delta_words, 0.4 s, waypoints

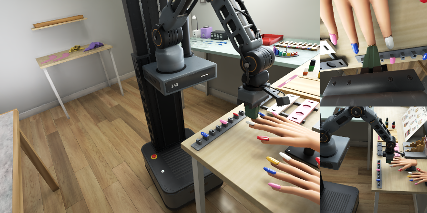R 257 402 543, 1 100 -1, -82 0 -57, 0. Base. Camera 1271, -8 51 85, 99 15 0

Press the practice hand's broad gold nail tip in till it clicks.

R left 9 up 15 near 14 tipaway 1 ccw 4 tipleft 1 B500500500
